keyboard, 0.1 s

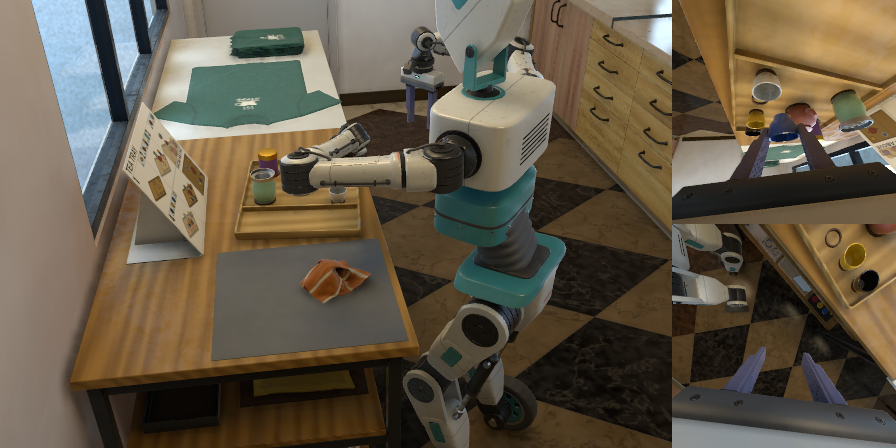R 234 884 1983, 0 100 0, -71 0 70, 67. L -59 931 1793, -32 66 68, -90 0 -43, 52. Base. Camera 1872, -2 53 85, 100 3 0

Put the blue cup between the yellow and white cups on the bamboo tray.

L> d8 f10 w11 e1 x4
